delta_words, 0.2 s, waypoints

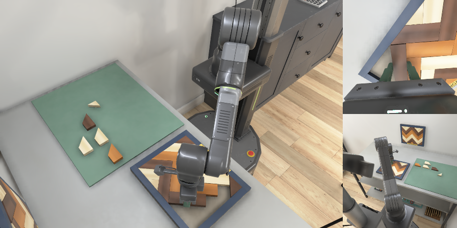R 52 815 373, 0 100 0, 8 0 100, 38. Base. Camera 855, 0 74 67, 100 0 0

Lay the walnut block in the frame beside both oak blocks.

R right 1 away 1 tipaway 0 open 15 B500500500
